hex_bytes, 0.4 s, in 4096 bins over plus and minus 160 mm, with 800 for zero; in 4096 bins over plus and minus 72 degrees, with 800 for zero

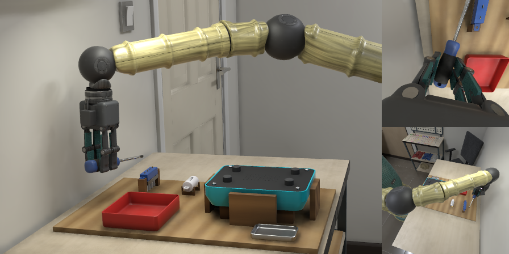R -228 374 1425, -3 100 -4, 83 0 -56, 32. Base. Camera 1339, -1 20 98, 100 4 0

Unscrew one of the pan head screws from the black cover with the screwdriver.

9B77A271784E75BABFFFF800800800
